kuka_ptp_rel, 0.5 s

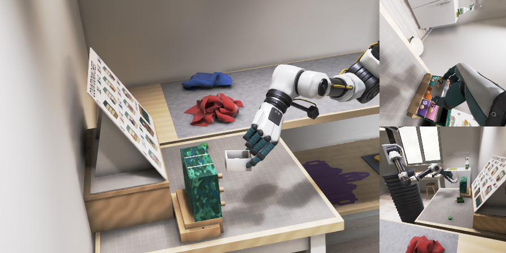R joints 7 31 109 30 -58 -53, 530 -386 150, 50 -45 -74, 67 74 -1, 29, tips 15 16 124, 15 74 125, 7 45 63, -10 43 56, -22 42 51. Torso joints 399. Base. Camera 1393 461 772, -58 -71 -40, -74 66 -11

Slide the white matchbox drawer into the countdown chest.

PTP_REL {A1 2.27, A2 -4.24, A3 -5.57, A4 -7.10, A5 5.60, A6 -2.58}
GRIP(13.5)
